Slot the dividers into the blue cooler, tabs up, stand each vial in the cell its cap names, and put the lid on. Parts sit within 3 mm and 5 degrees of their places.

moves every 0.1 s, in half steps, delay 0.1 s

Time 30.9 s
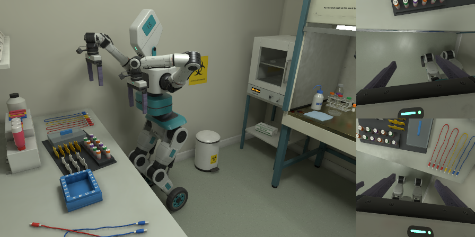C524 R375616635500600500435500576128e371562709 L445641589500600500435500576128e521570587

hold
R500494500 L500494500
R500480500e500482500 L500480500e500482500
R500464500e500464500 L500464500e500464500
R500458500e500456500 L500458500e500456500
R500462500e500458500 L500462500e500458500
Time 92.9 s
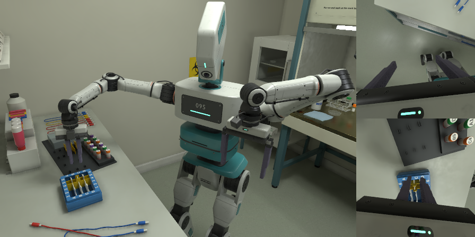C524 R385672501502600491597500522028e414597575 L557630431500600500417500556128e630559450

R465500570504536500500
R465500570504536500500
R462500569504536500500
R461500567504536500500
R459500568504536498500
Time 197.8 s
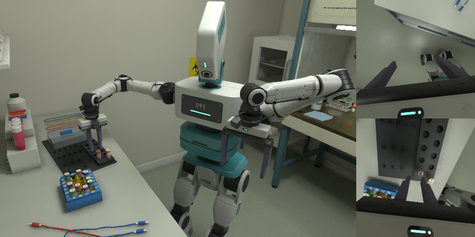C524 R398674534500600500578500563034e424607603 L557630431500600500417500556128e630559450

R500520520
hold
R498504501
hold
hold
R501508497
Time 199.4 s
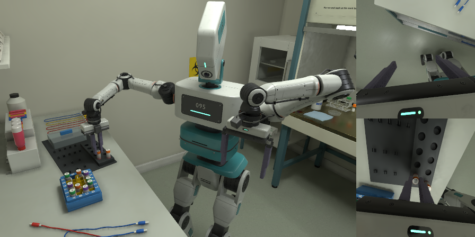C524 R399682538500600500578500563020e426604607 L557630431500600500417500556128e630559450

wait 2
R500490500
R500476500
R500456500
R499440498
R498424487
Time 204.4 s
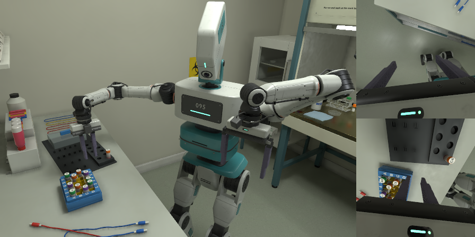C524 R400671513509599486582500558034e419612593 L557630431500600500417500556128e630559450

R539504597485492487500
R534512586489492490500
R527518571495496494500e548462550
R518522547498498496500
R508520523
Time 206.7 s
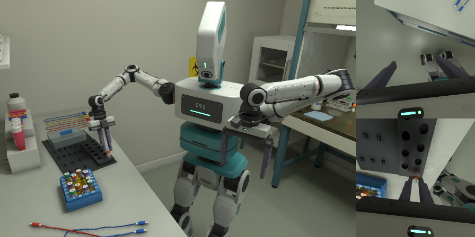C524 R411681540519595476578500563020e436595618 L557630431500600500417500556128e630559450

R500474500
R500452500
R499434498
R496420482
R492416460
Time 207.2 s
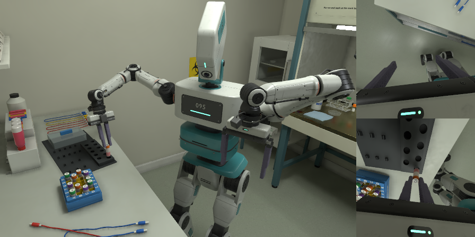C524 R411672540519595476578500563020e437594619 L557630431500600500417500556128e630559450

R485440432502504499500
R479468408500508500500
R477488396500508500500
R476496394500508500500
R475500392498510501500
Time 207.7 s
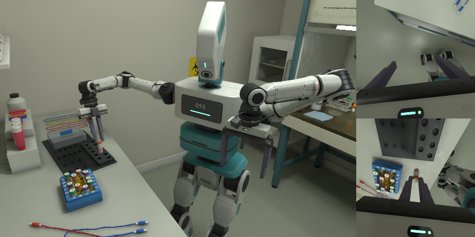C524 R406658521519595476580499560020e424605605 L557630431500600500417500556128e630559450

R476500394498510501500e463542398
R476502394498508501500e472528398
R477504396499508503500
R480510407499508503500
R483512426
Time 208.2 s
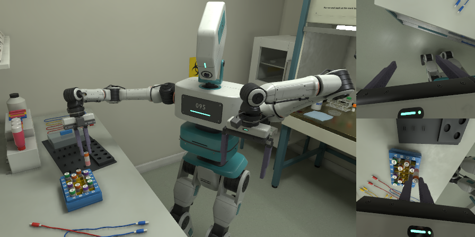C524 R399658492517595475585499553020e414616576 L557630431500600500417500556128e630560450

R488516452
R492516475
R495510489
hold
hold
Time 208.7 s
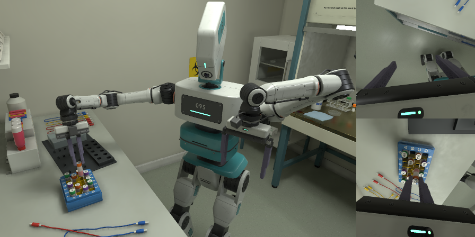C524 R396661480516595474586500551020e413619564 L557630431500600500417500556128e630560450

hold
R501510502
R501524502
R501538502
R500546500
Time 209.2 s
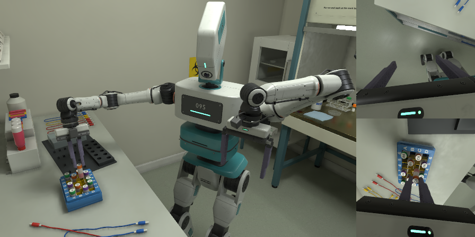C524 R397664480516595474586500551020e414619565 L557630431500600500417500556128e630560450

R500554500
R500556500
R500546500
R500530500500500500510
R500514500500500500508
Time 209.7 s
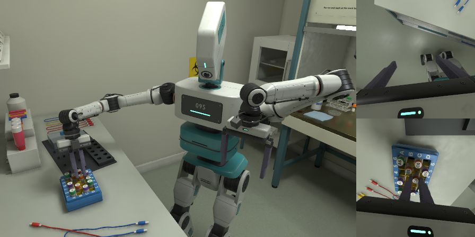C524 R397678480516595474586500551020e414624567 L557630431500600500417500556128e630560450

hold
R500500500
hold
hold
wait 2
R500490500
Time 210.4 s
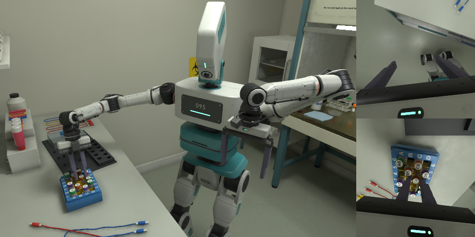C524 R397679480516595474586500551028e415624567 L557630431500600500417500556128e630560450

R499478503
R491468518500502500500
R479464539500506500506
R464472564500518500500
R453486582500530500500
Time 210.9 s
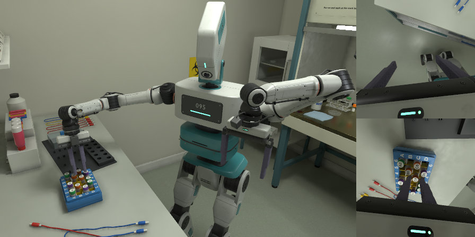C524 R394673485515595473587500550028e414622570 L557630431500600500417500556128e630560450

R447494589498534501500
R448498591497536499500
R446500592499536498500
R446500592500536500500
R446502592500536500500
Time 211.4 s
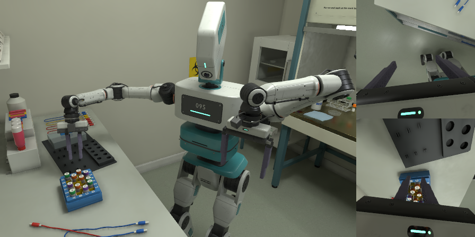C524 R381671509506595469598500520034e418615592 L557630431500600500417500556128e630560450

R449502593500536500500
R447500594500536500500
R446498592500536500500
R446500592500536500500
R447502594500536500500
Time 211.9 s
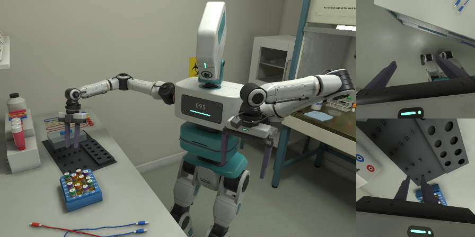C524 R367671534495595468599500486034e425604606 L557630431500600500417500556128e630560450

R447500594498536501500
R447500594498536501500
R447500594501536502500
R447500594501536502500
R447500594500536500500
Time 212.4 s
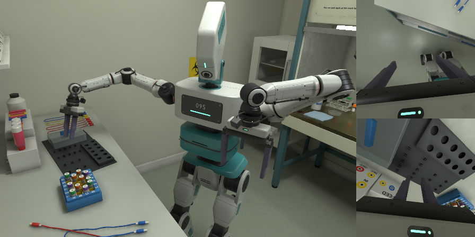C524 R352671560484594470588500453034e430598612 L557630431500600500417500556128e630560450

R447500594500536500500
R447504594500536500500
R448508591500534500500
R456514580501524502500
R466520563501514502500
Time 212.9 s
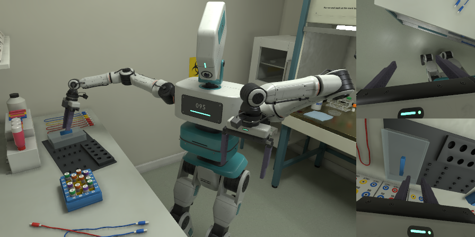C524 R338672586476594476568499426034e429599611 L557630431500600500417500556128e630560450

R479522539
R489520519
hold
R498504501
hold
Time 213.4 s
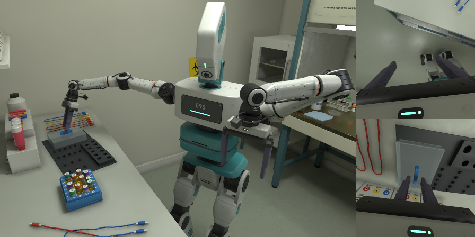C524 R333676596474594478563499423034e426604607 L557630431500600500417500556128e630560450

R500500500
R500500500
R500504500
R501512497500500500492
R501524497
R499530498
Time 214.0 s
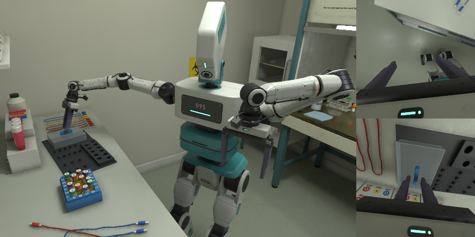C524 R333678596474594478563500422034e426604607 L557630431500600500417500556128e630560450

R498524501
R500516500
R500508500
hold
hold
